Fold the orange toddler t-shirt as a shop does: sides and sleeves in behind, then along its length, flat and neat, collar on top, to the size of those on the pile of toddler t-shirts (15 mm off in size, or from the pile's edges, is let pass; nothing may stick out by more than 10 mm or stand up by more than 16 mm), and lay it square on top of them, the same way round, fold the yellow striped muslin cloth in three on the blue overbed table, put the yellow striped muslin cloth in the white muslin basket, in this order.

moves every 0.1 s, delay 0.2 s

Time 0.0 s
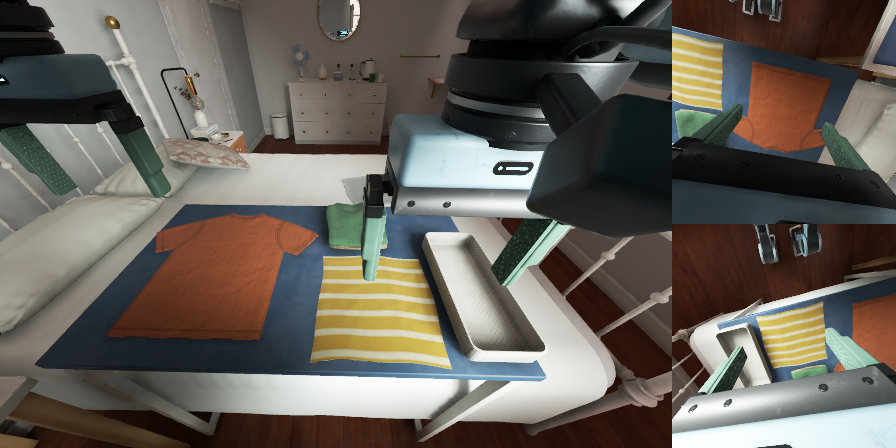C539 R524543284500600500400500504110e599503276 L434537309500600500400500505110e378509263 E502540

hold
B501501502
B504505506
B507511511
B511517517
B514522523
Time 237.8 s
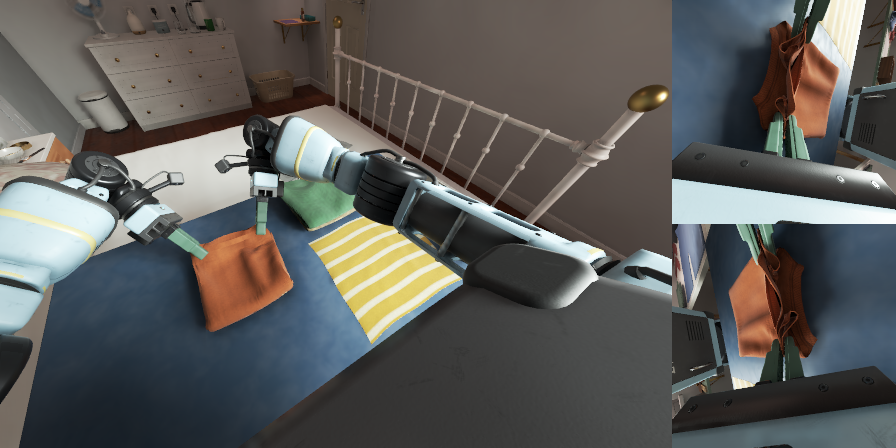C548 R457601331493571430458561567005e522560322 L433601316565572475541439432006e413559255 E469549

hold
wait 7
R499498502502501501517 L499498502502500501516
R497497504505501502500 L498497505504499503500
R496498507508500504500 L496498507507499504500
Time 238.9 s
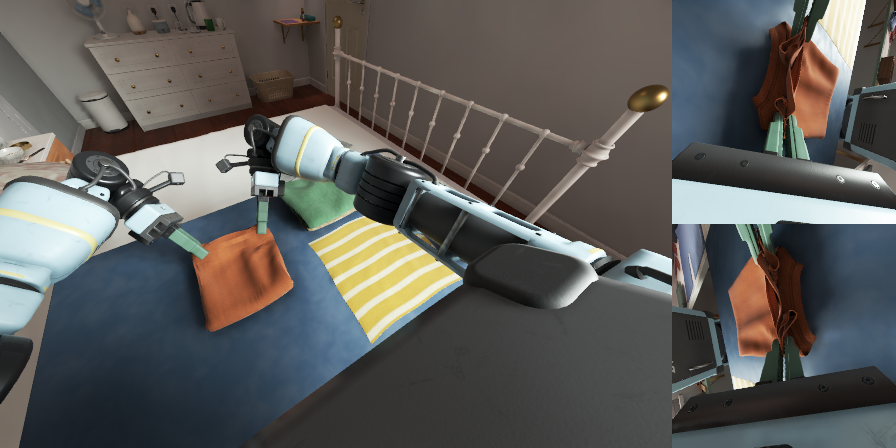C548 R457601331493572431458561567005e523560323 L433601316565572475541439432006e412559254 E469549

R494500509509500505500 L495500509509500505500
R494503511511500507500 L493503510511500507500
R494505511513500508500 L493505510513500508500
R495506510514500508500 L494507509514500508500
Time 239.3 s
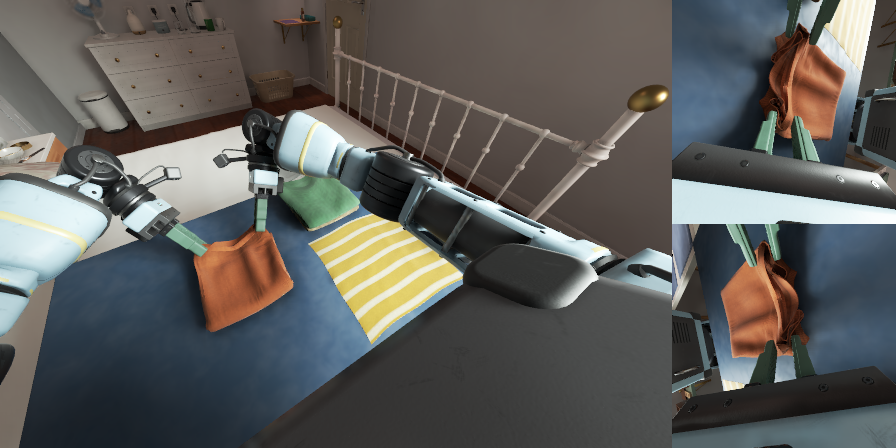C548 R455600335488579440455550574022e527560325 L431600320560579484546450426022e408559252 E469549

R494506509514500508500 L495507509514500509500
R496506507513500508500 L496505508513500508500
R497503506512500507500 L496503506512500507500
R499496506509500506500 L496496503509500506500
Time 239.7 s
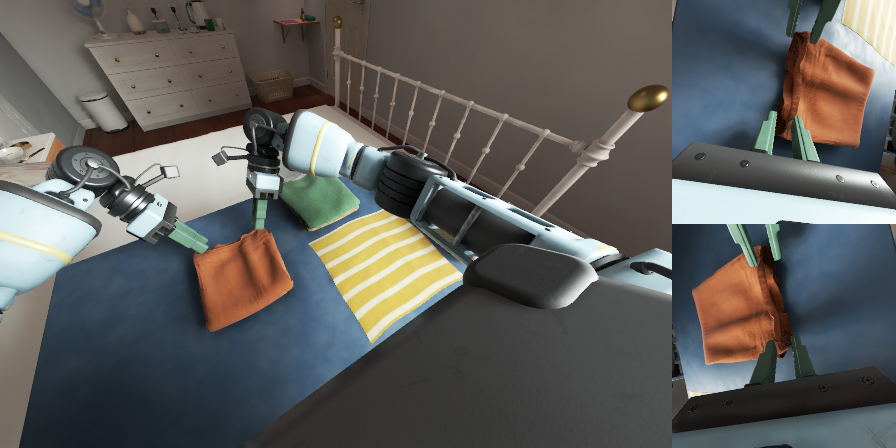C548 R453603339477587457450527582022e535562328 L429603324549587501550473418022e402561246 E469549

R500488505507500504500 L495488501507500504500
R503480503504501503500 L496480499505500502500
R504475500502501502500 L498475497503499502500
R505474498502500501500 L500474495
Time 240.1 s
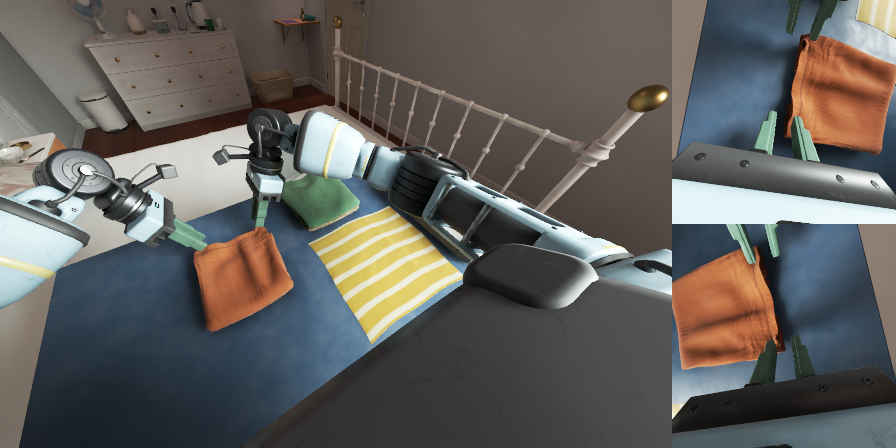C548 R452600341470590469448512585022e540562330 L427600325542590512552488415022e397560241 E469549

R506477496 L500477492501500501500
R507482495501500500500 L501482491
R506487496 L501488493
R504493498 L500493496
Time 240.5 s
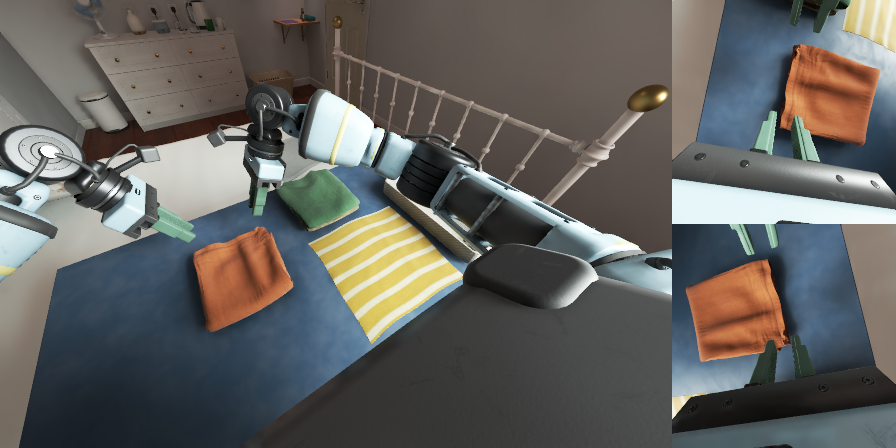C548 R455590340469590471449510585022e543558331 L427590322540590515552491415022e394557239 E469549

hold
L500500500
hold
E502500
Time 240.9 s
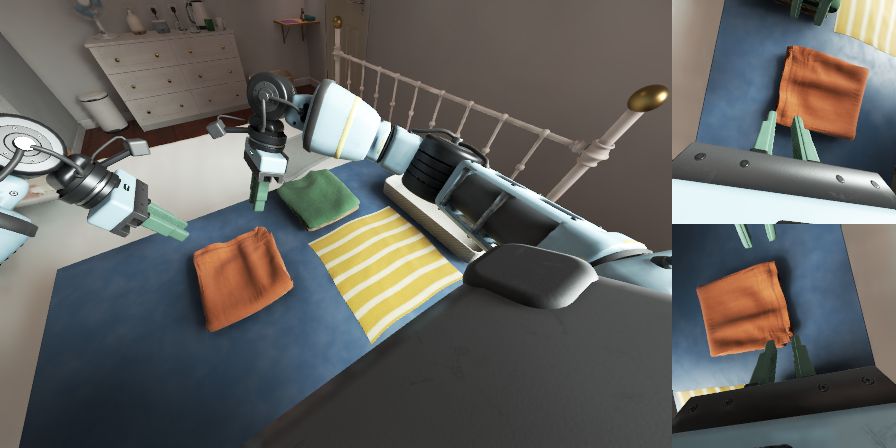C548 R456587339469591471449509585022e544557332 L427587321540590515552491415022e393556238 E469549

E519502
E548505
E579507
E599509
E599509
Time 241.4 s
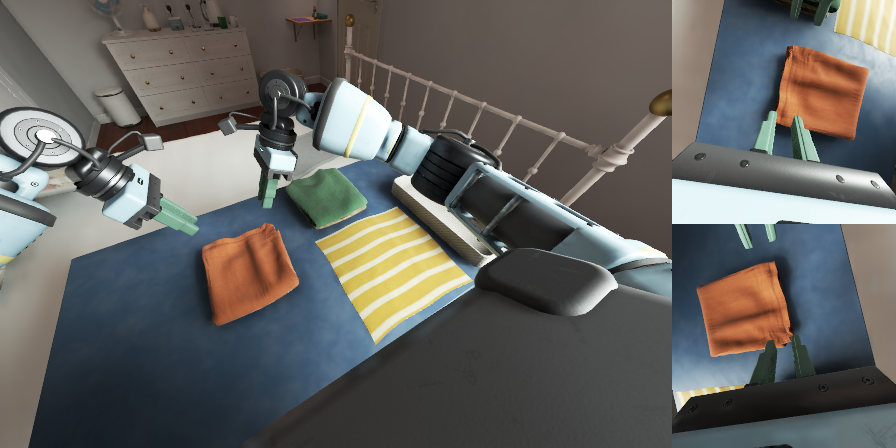C549 R469587344466591475458509590022e555557326 L437587329542590510543491410022e395556251 E475549

E579507
hold
hold
hold
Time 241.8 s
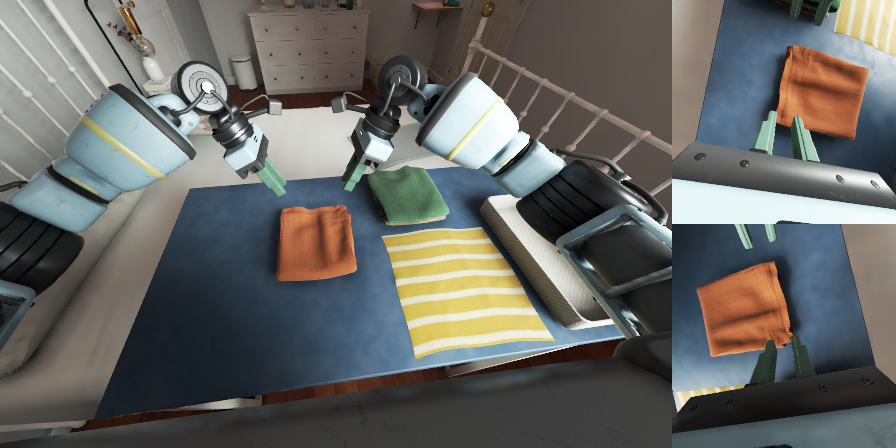C551 R514586348459591490496509599022e587556299 L479586346543590494505491401022e410555291 E498551

hold
hold
hold
hold
R502499498501500500540 L501500499500498501540
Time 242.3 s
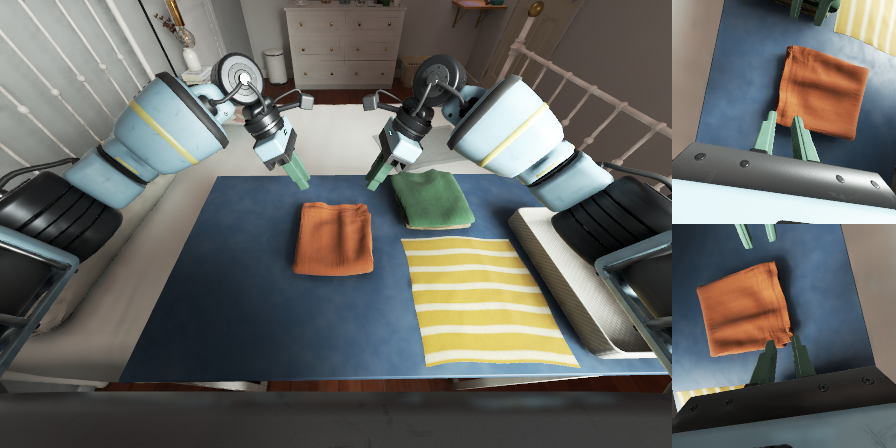C551 R519586347458591492501509600022e590556295 L484586347542590492500491400022e413555295 E500552

R504498496502500500540 L502500498500495502540
R506497495502500500540 L503500497500493503540
R507497494502500500526 L504500496500491503540
R508497493503500500500 L504500495499490504538
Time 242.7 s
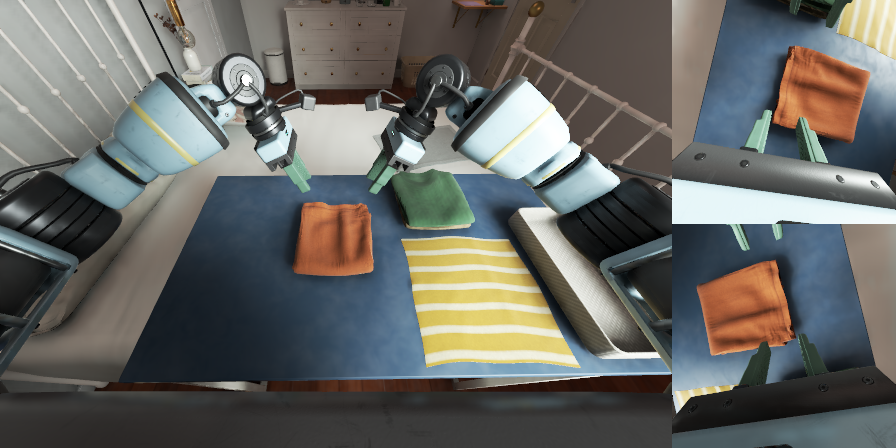C551 R521585346458591494500507600054e593557294 L485586346540591494507491401050e412555295 E500552

R509497493503500500500 L504500495499490504500
R509496492504500500500 L505500495499489504500
R509496491504500500500 L505501495499488505500
R510496490504500500500 L505500494499487506500
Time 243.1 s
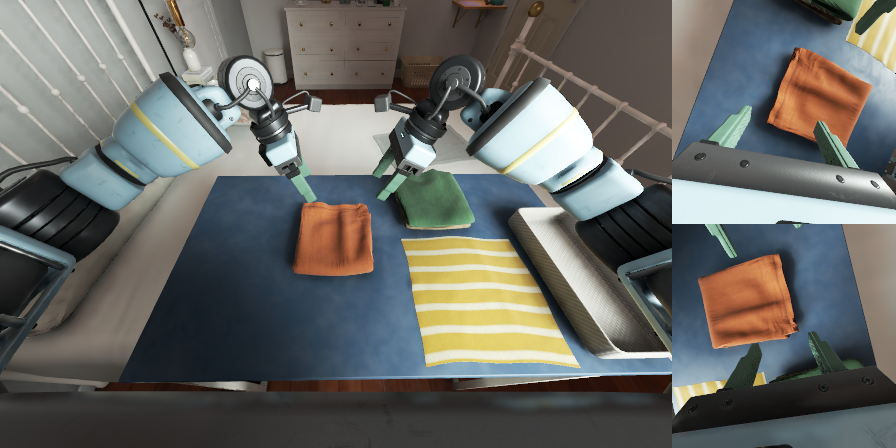C551 R524584343458591498501502600066e599557291 L487586344536593499523490403088e412554295 E500552

R511496490504499500500 L505500494499486506500
R511496489504499500500 L506500494500485506500
R510496488504500500500 L506501495500485506500
R510496487505500500500 L507501494499484506500
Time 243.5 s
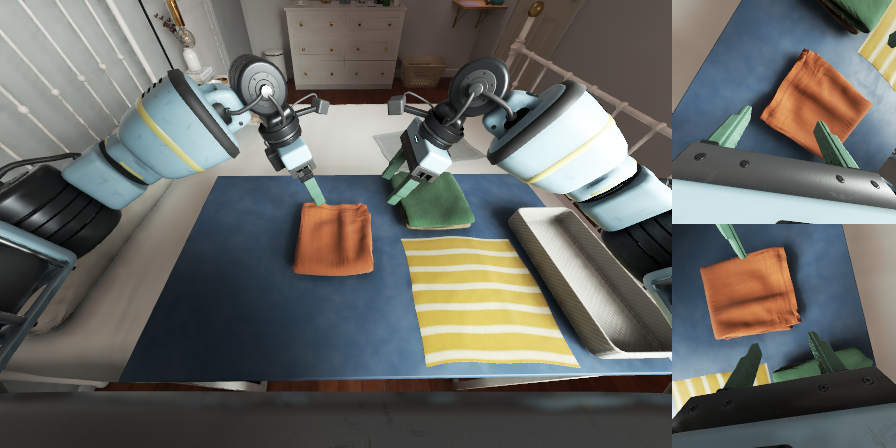C551 R529582338458591504500496600066e606558288 L490586342527596505544492410088e414553295 E500552

R511496487505500500500 L507501494498484506500
R511496487505500500500 L506500495499484507500
R511496487505500500500 L506500495499483507500
R510497486505500501500 L507501495498482505500
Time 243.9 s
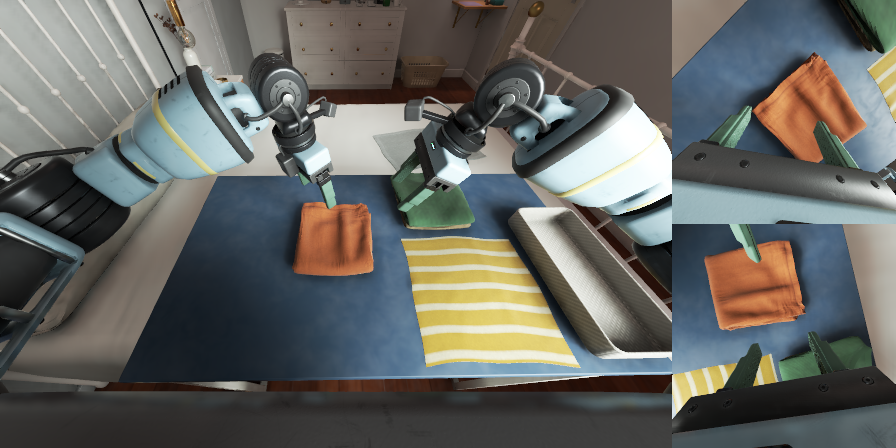C551 R533580332458590511500488599066e614558282 L492587339516598508564496424088e418551297 E500552

R510497485505500500500 L507503495497482503500
R509498485505500500500 L508503495497482502500
R508497486505500500500 L508504495497482502500
R509497485505500500500 L508505495497482502500
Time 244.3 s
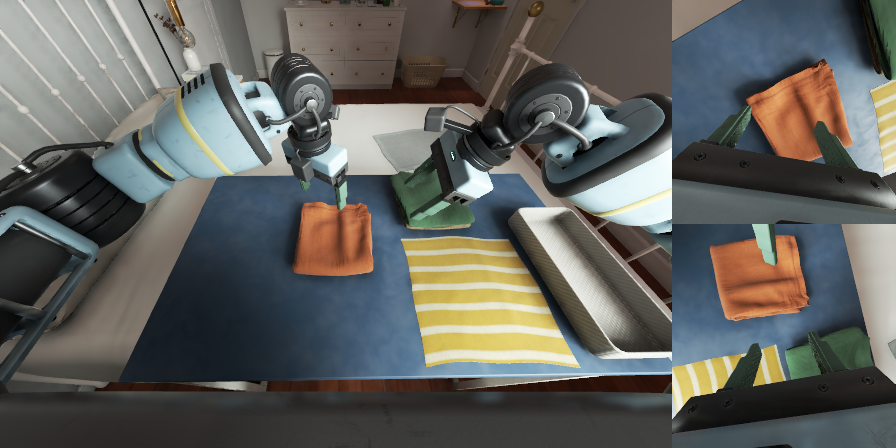C551 R538579326458589518500480598066e621558276 L496587337508599508583497444088e424550298 E500552

R509498485505500500500 L507506495497483502500
R508499486505500500500 L506507496497484502500
R507498486505500500500 L506507497497484502500
R506498486505500500500 L505507497497484502500
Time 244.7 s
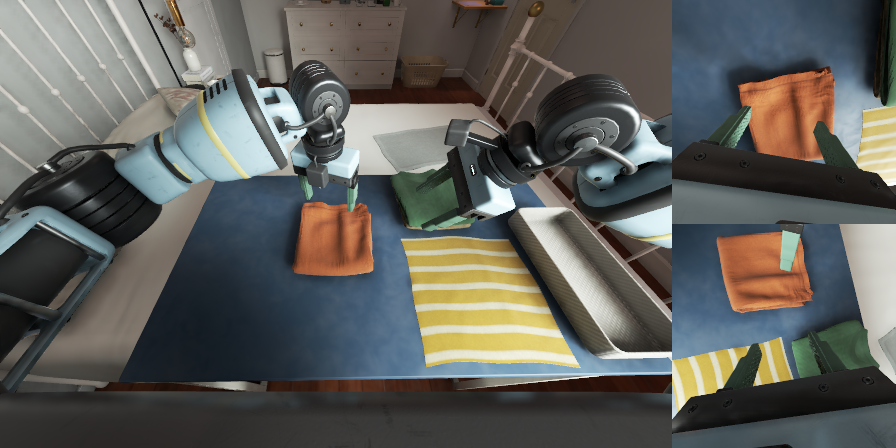C551 R541578320457587525500472596066e627558270 L499590335504600505595498468088e429551299 E500552

R506499486505500500500 L504508497497485502500
R506499487504499500500 L502508499498486501500
R505498488504499500500 L501508500498488501500e504499501
R504499489504500500500 L501509500499492501500e499496500
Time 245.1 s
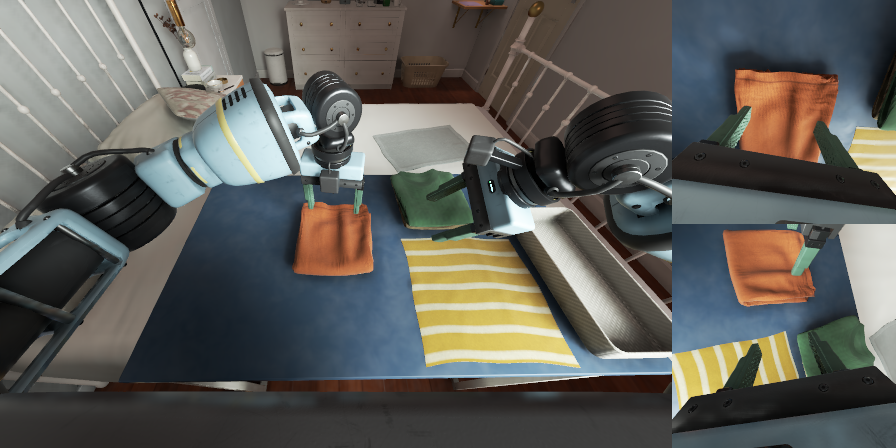C551 R544577314457585531500465594066e632557263 L500593334501600501600499490088e432552299 E500552

R504500489503500500500 L500510500e498497500
R504499490503500500500 L500512500500499500500
R503499492503500500500 L500513500500499500500
R502500493503500500500 L500512500500499500500
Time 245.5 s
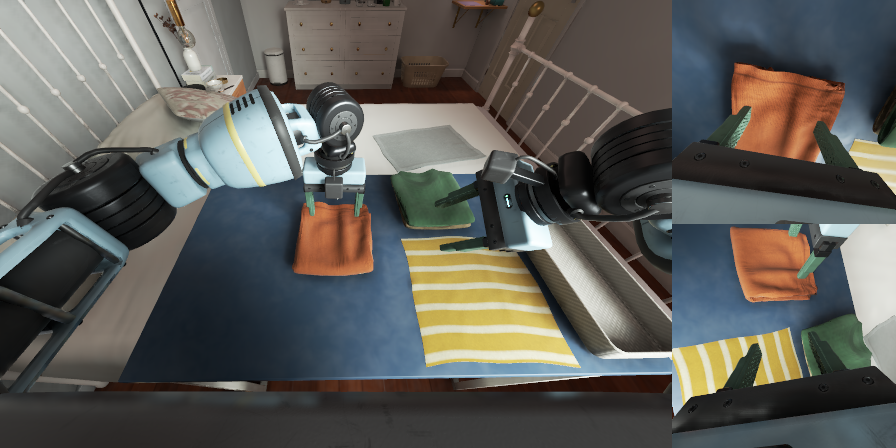C551 R546577309457583536500460592066e636555258 L501598334500600500600500498088e432552299 E500552

R502500494 L500509500500499500500
R501500496 L500506500500499500500
hold
hold
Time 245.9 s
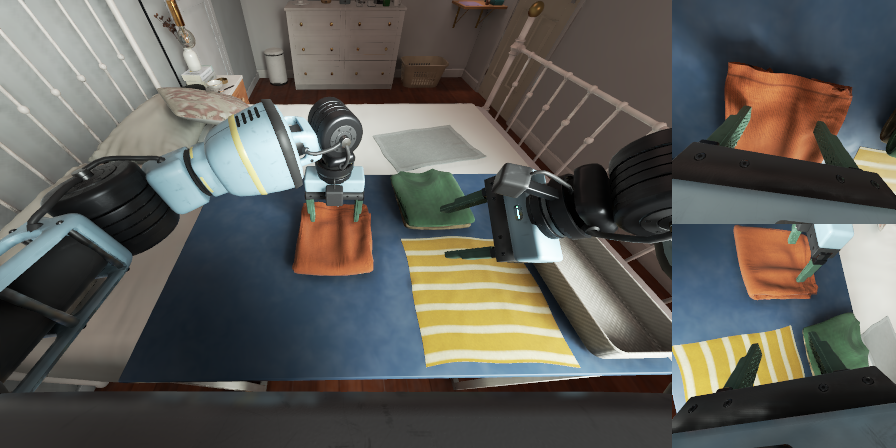C551 R547577306457582538500458591066e637555255 L501602334500600500600500500088e432554299 E500552

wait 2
L500501500
L500502500
L500503500
L500503500
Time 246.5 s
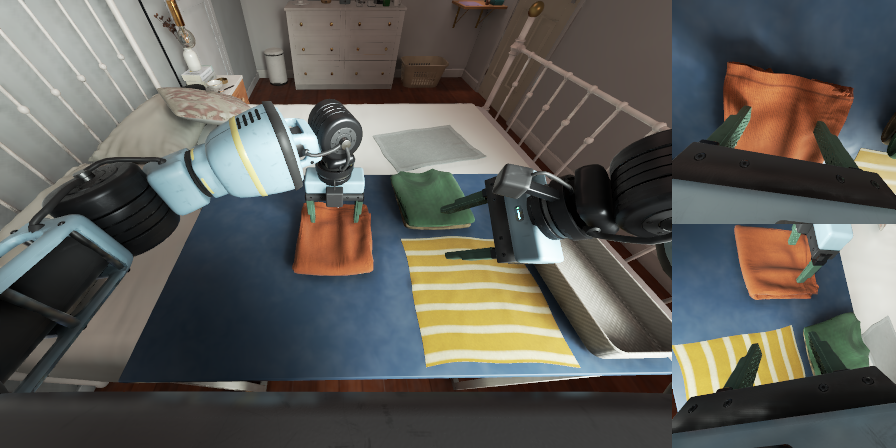C551 R547577306457582538500458591066e637555255 L501602334500600500600500500088e432554299 E500552

hold
L500502500
L500502500
L500503500
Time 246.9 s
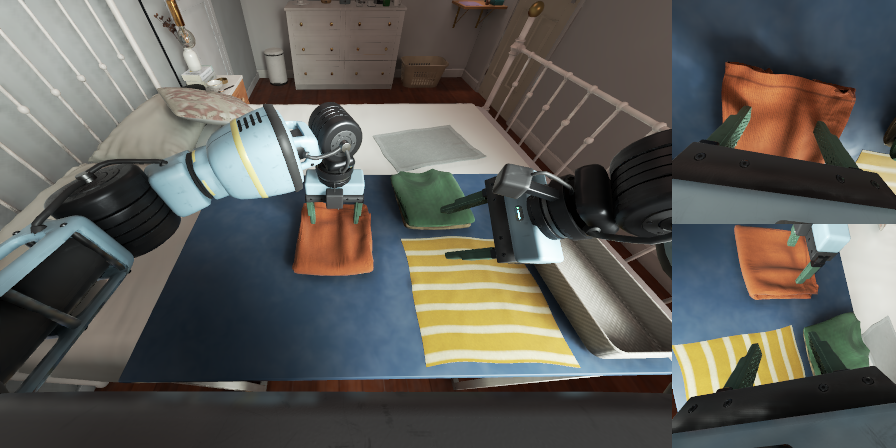C551 R547577306457582538500458591066e637555255 L501603334500600500600500500088e432555299 E500552

L500502501
L500502501
L500502500
hold
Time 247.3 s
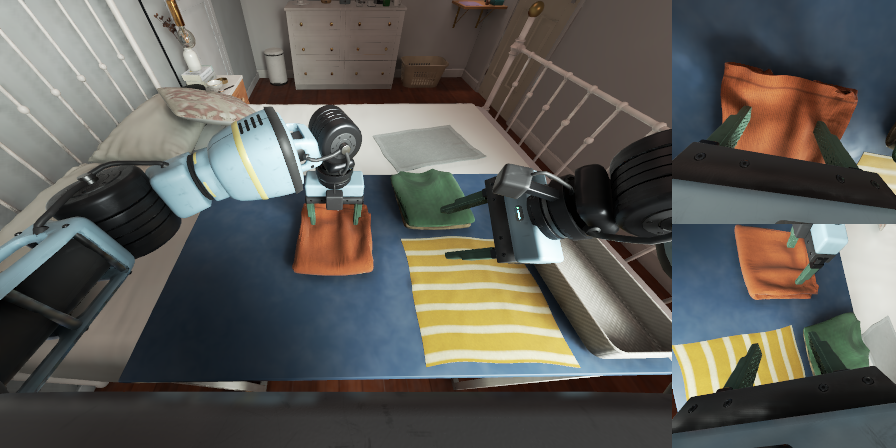C551 R547577306457582538500458591066e637555255 L501604334500600500600500500088e432555298 E500552

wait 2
L500501500
L500502500
L500502500
L500502500
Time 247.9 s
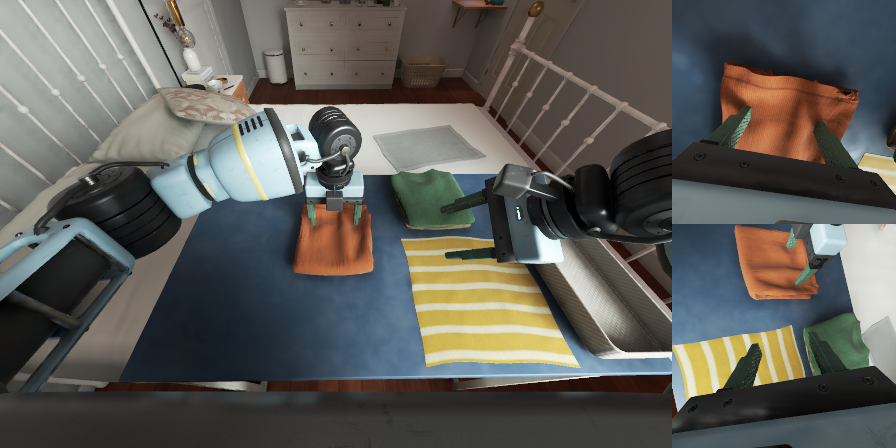C551 R547577306457582538500458591066e637555255 L501605334500600500600500500088e432556298 E500552

L500502500
L500502500
hold
L500502500
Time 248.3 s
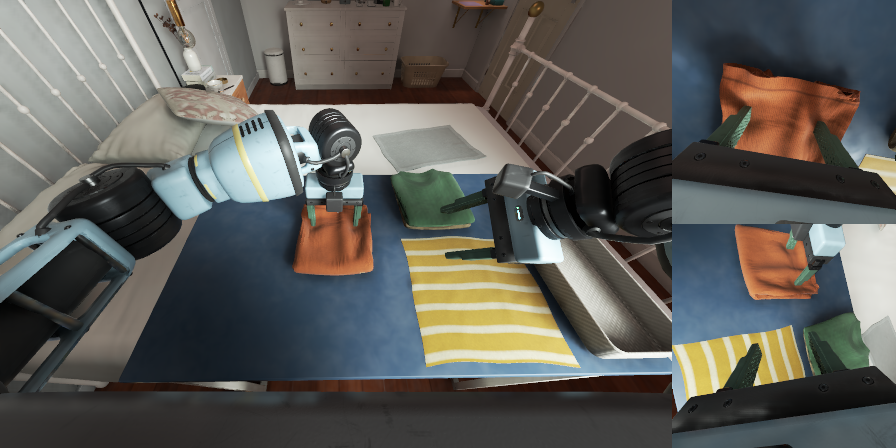C551 R547577306457582538500458591066e637555255 L501606334500600500600500500088e432556298 E500552

hold
hold
hold
L501501500500502500500
L501501500500506500500
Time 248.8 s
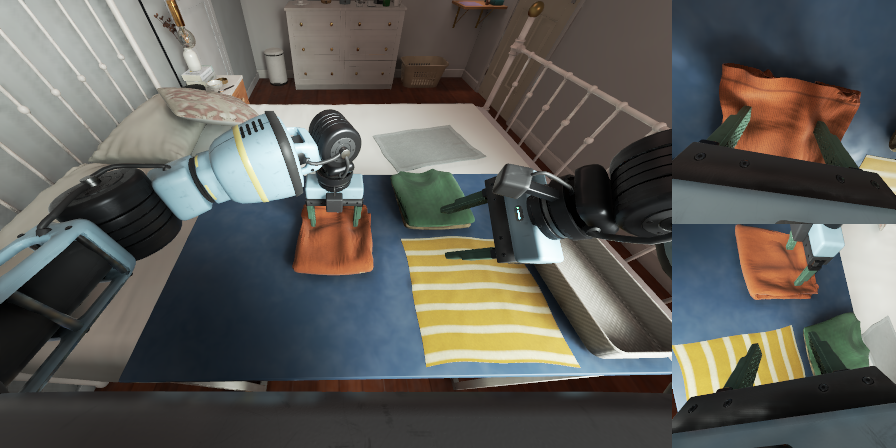C551 R547577306457582538500458591066e637555255 L501606334500600500600500500088e432556298 E500552

L502501500500510500500
L503501500500512500500
L503502499500513500500
L503502499500514500500
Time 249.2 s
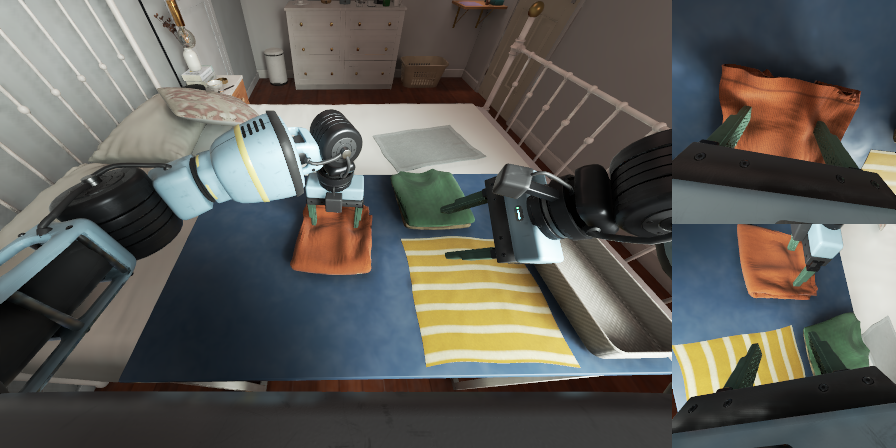C551 R547577306457582538500458591066e637555255 L501606334500600500599500487088e433556298 E500552

L503501499500515500500
L503501499500515500500
L503502499500516500500
L503502499500516500500
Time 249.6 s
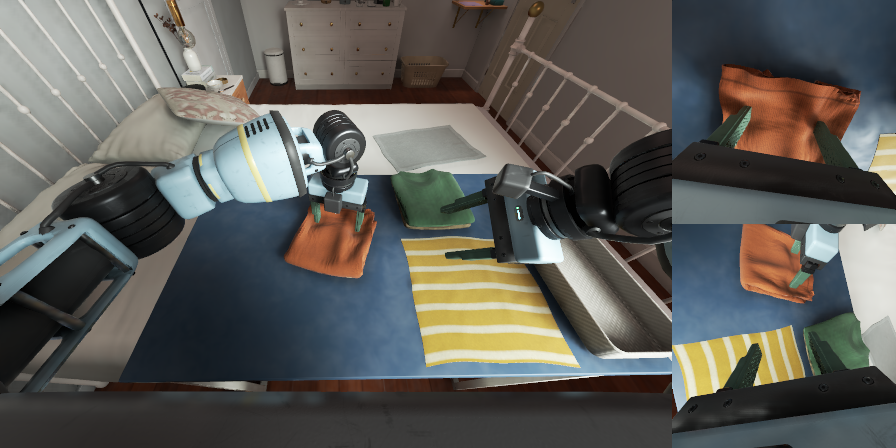C551 R547577306457582538500458591066e637555255 L503606334500600501594500467088e434555299 E500552

L503501499500515500500
L503501498500515500500
L503502498500515500500
L503502498499514500500
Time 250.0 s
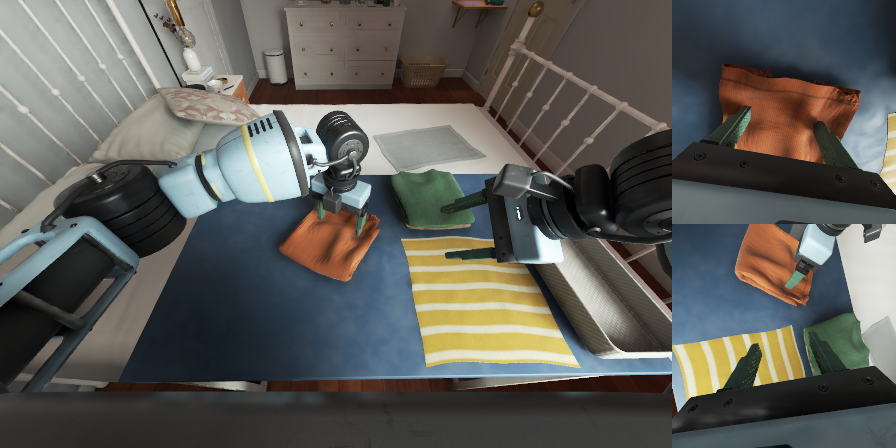C551 R547577306457582538500458591066e637555255 L504606333500600501585500447088e434555299 E500552

L502502498499513500500
L502502498500511500500
L501501499500508500500
L501501499500505500500
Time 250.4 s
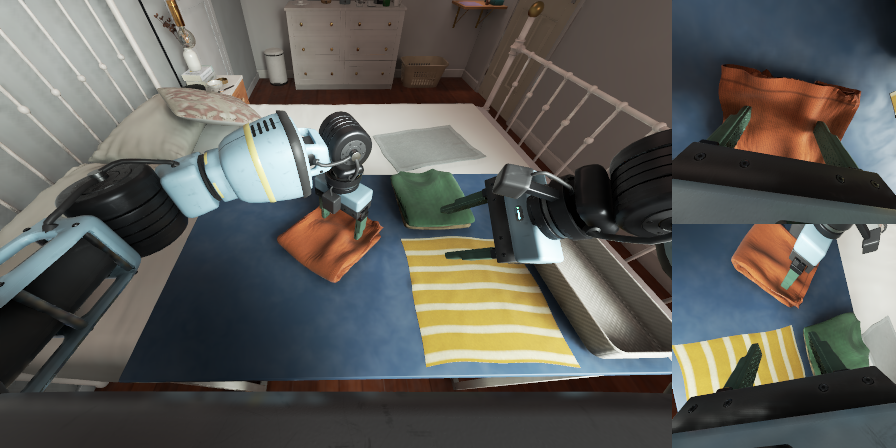C551 R547577306457582538500458591066e637555255 L505606333500600500573500432088e435554299 E500552

L500502500
L500502500
hold
hold
L500502499500502500500
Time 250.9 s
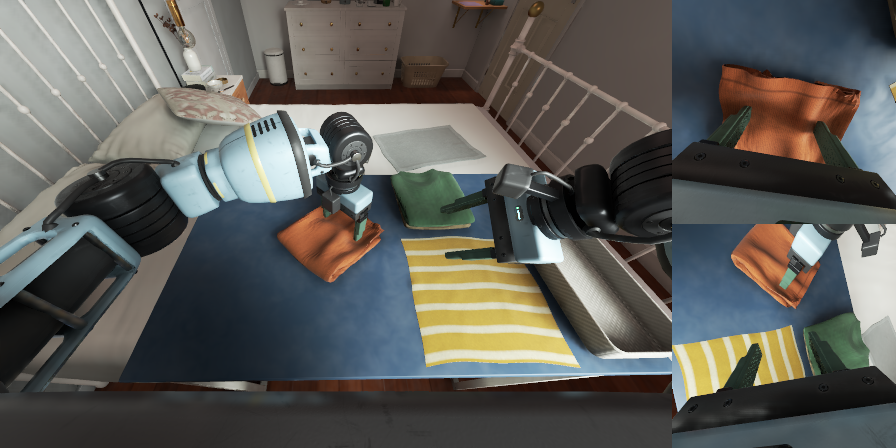C551 R547577306457582538500458591066e637555255 L505606332500600500570500429088e435554299 E500552

L501502499500507500500
L501502498500511500500
L502501498500512500500
L501502498499512500500
L501502497499513500500
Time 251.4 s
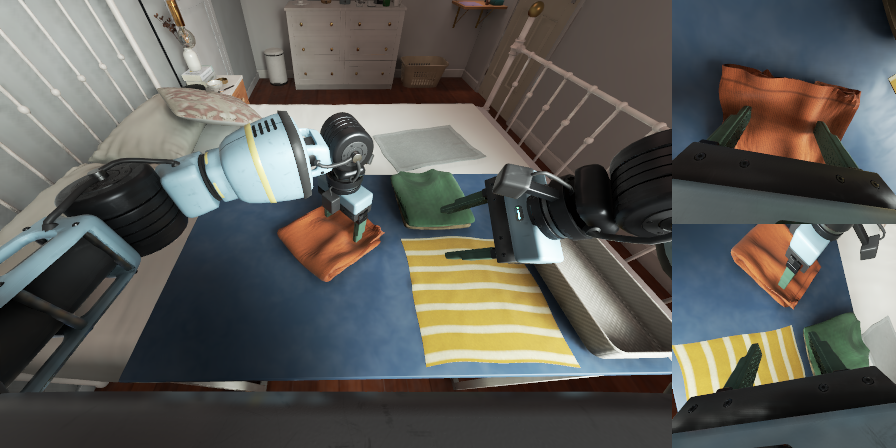C551 R547577306457582538500458591066e637555255 L505606332500600501562500422088e435554299 E500552

L501502497500514500500
L502501497500514500500
L501501497500514500500
L501502497500515500500
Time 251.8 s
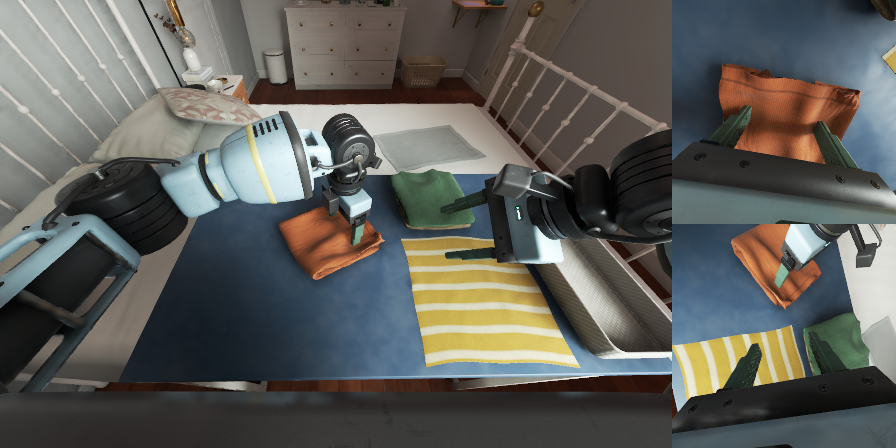C551 R547577306457582538500458591066e637555255 L506606331500600500546500411088e436554299 E500552

L501502497500516500500
L501501497500516500500
L501501497500516500500
L500502497500517500500
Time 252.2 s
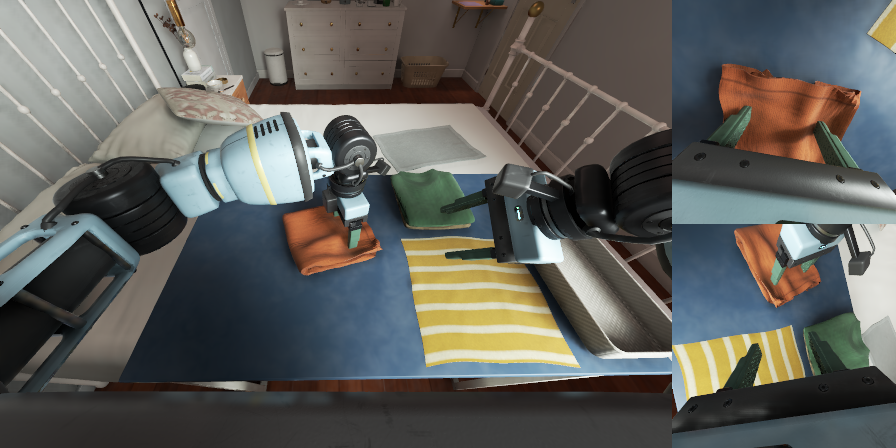C551 R547577306457582538500458591066e637555255 L507606330500600501526500403088e435553299 E500552

L500502496499517500500
L500502496499517500500
L500502496500517500500
L499501496500518500500
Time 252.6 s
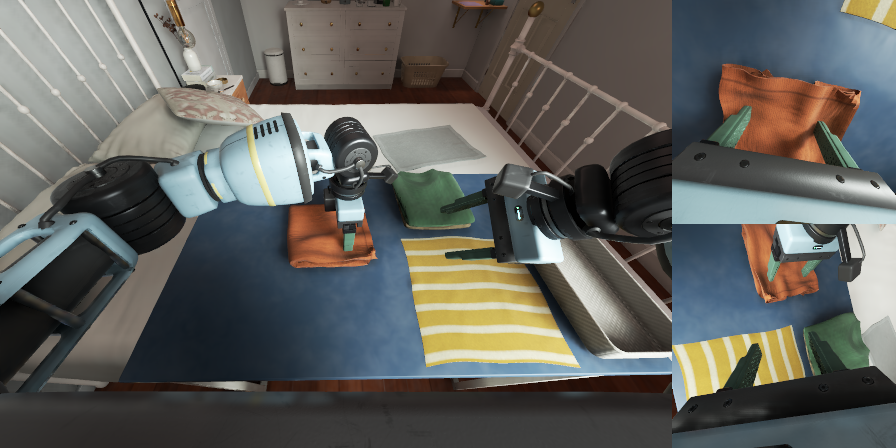C551 R547577306457582538500458591066e637555255 L507606328500600500502500400088e435553299 E500552

L499502496500518500500
L499502496500518500500
L499502496499518500500
L498502496499518500500
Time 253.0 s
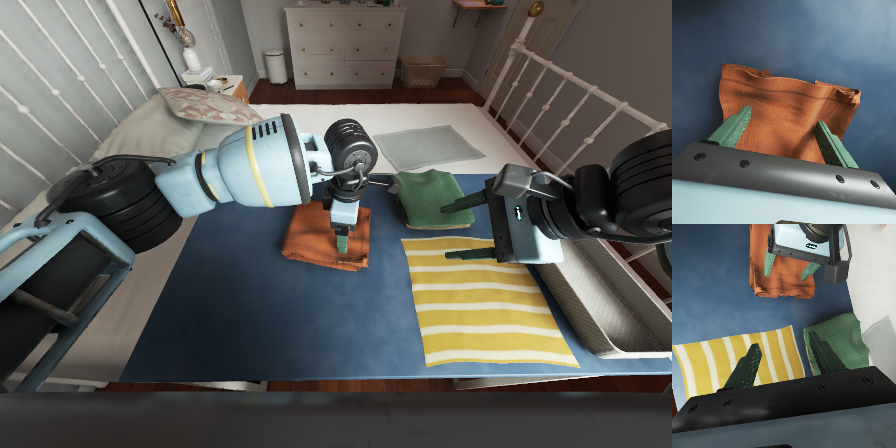C551 R547577306457582538500458591066e637555255 L507606327500600501477501403088e434552299 E500552

L498501496500518500500
L498502497500518500500
L498502497500518500500
L497502497500518500500
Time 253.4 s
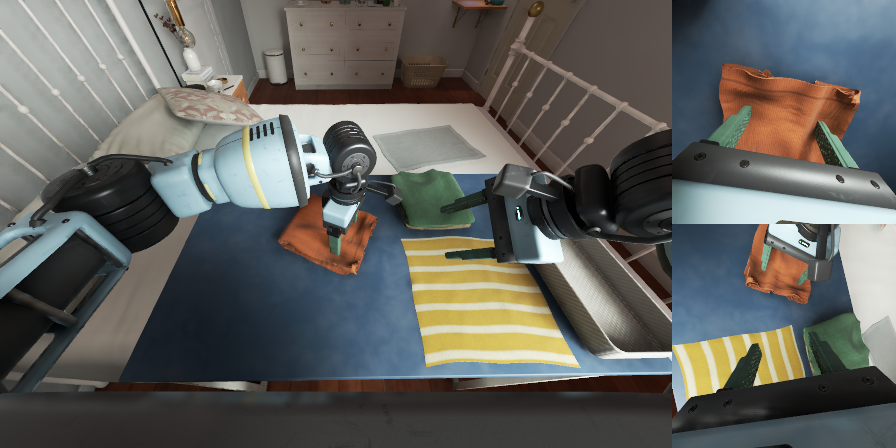C551 R547577306457582538500458591066e637555255 L506606325501600501452501412088e433552299 E500552

L497502497499517501500
L497502497499517501500
L497502497500517500500
L497502497500517500500
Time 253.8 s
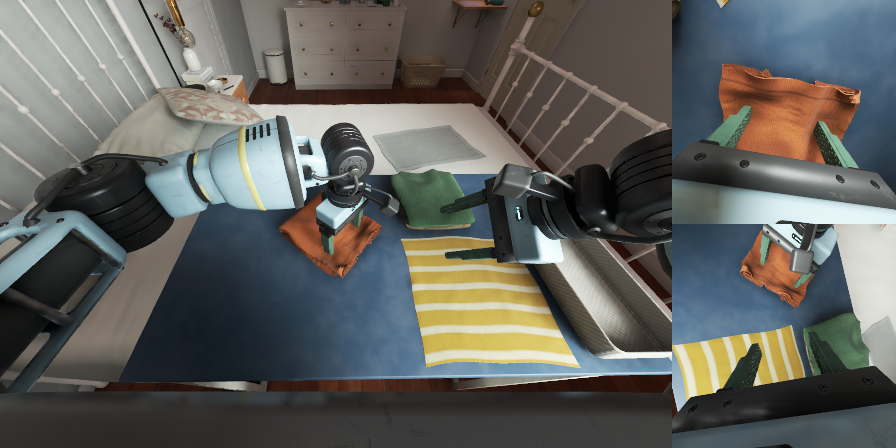C551 R547577306457582538500458591066e637555255 L505606324500600500432500427088e432552299 E500552

L496502498500517500500
L496502498500517500500
L496501498499516500500
L497502499499515501500
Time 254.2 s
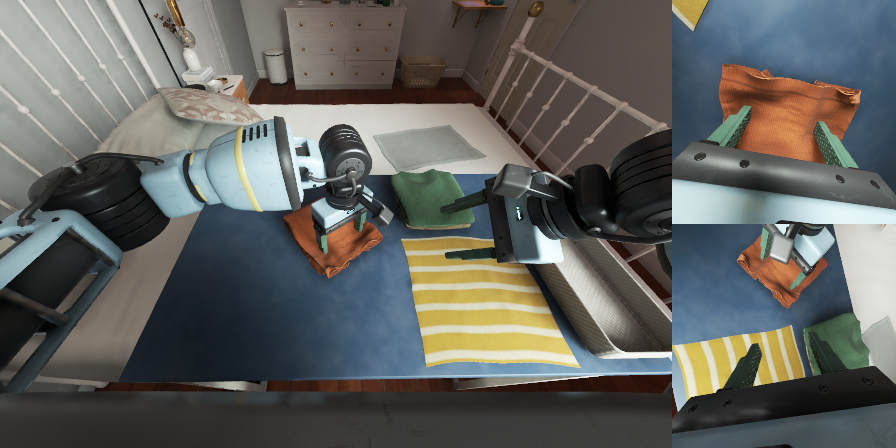C551 R547577306457582538500458591066e637555255 L504606323501600501416501446088e430551299 E500552

L497502499500515501500
L497501499500515500500
L496502499500515500500
L496502499500514500500
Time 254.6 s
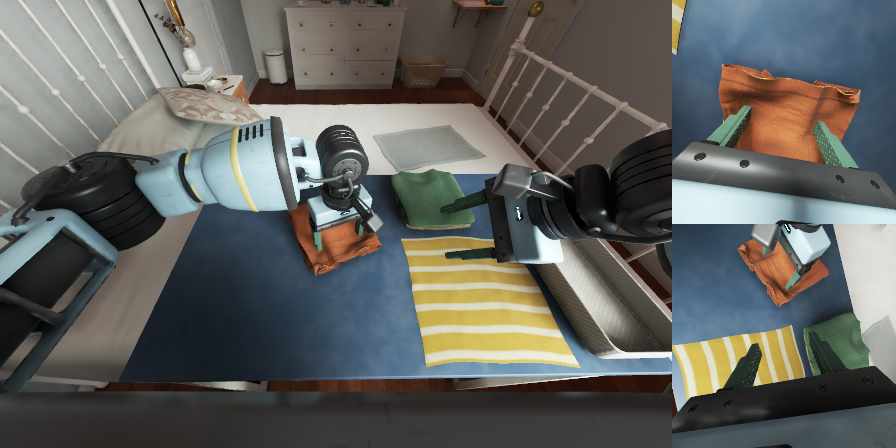C551 R547577306457582538500458591066e637555255 L503606322500600501406500466088e429551299 E500552

L497502499500513500500
L497501499499513500500
L497501500499513500500
L497502500500512501500
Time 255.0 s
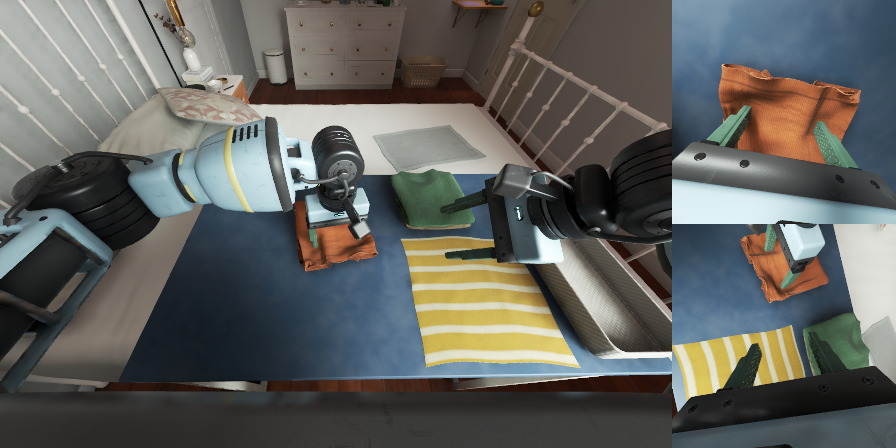C551 R547577306457582538500458591066e637555255 L502606322501600501401501485088e427551299 E500552

L498502500500509501500
hold
L499502500
hold
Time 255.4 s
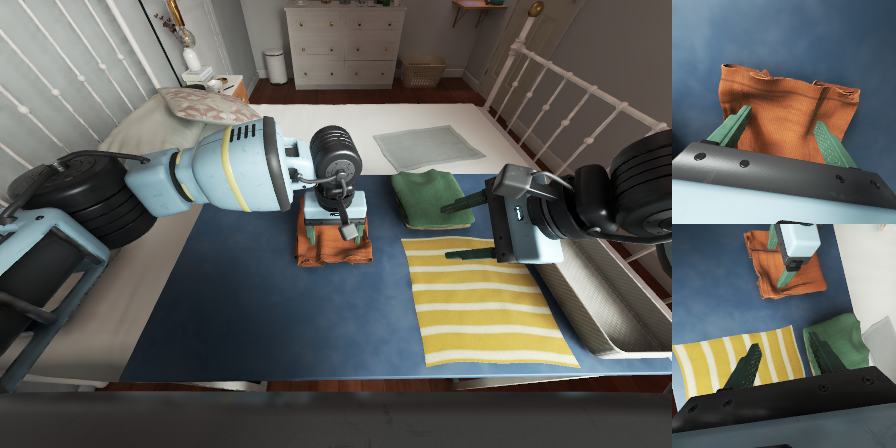C551 R547577306457582538500458591066e637555255 L501606322500600500400500500088e427550299 E500552

hold
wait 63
B495500500
B485500500
B471500500
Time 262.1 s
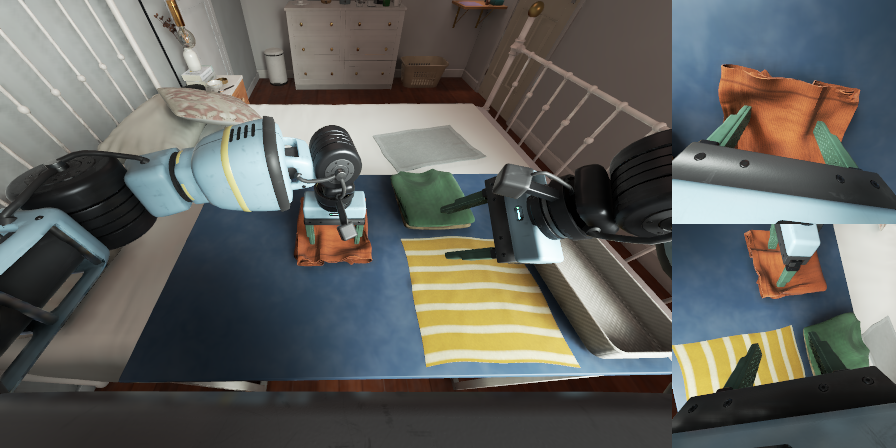C551 R547577306457582538500458591066e637555255 L501606322500600500400500500088e427550298 E500552

R500499497501500500500 B459500500
B449500500
R501499498 B442501501
B439501501
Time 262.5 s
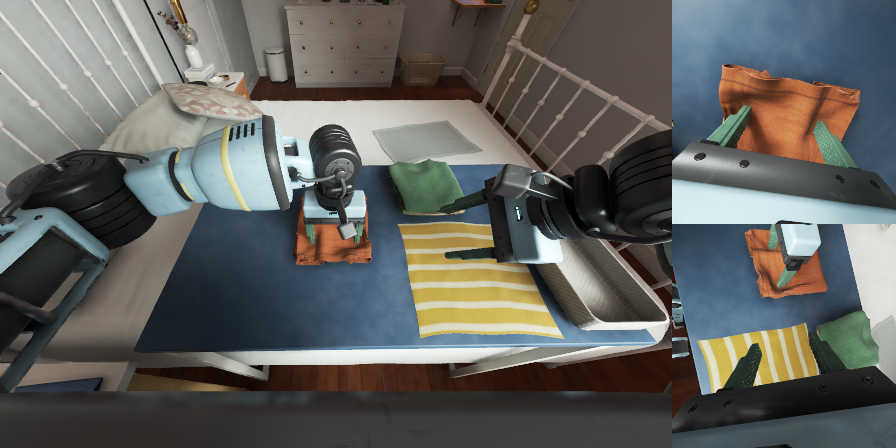C551 R547577306457582538500458591066e637555255 L501606322500600500400500500088e427550298 E500552

B439500501
B441500500
B448500500
B457501500
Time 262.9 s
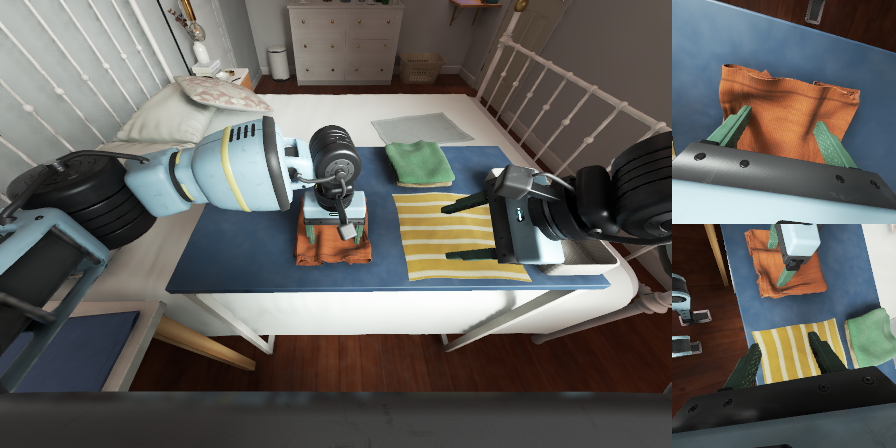C551 R547577306457582538500457590066e638555255 L501606322500600500400500500088e427550299 E500552

B468501500
B481500500
hold
hold
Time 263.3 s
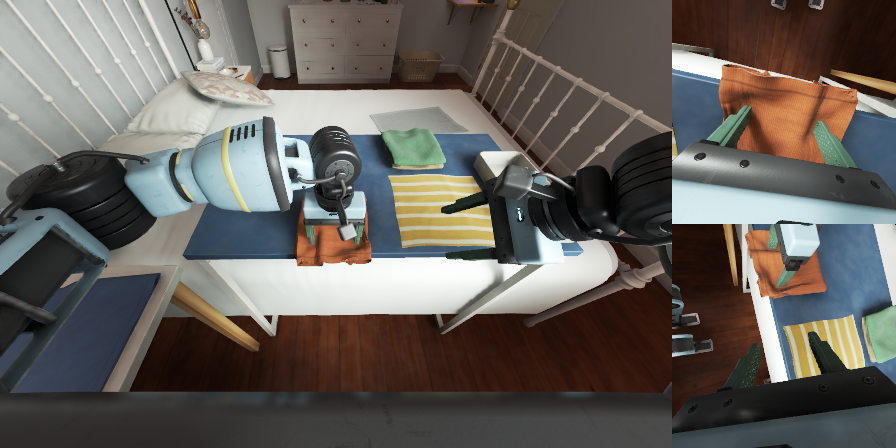C551 R547577306457582539500457590066e638555256 L501606322500600501400500500088e427551299 E500552

hold
hold
hold
hold
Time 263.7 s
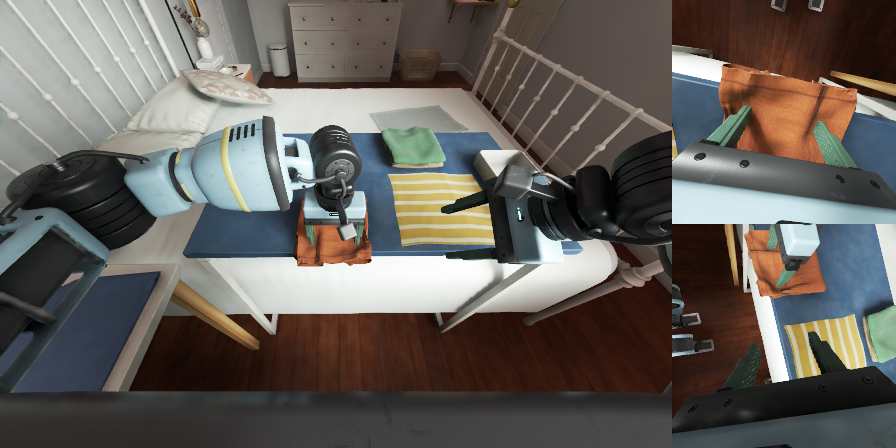C551 R547577306457582538500458591066e638555255 L501606322500600500400500500088e427550299 E500552

hold
L500500500
hold
L500501498
L500501496
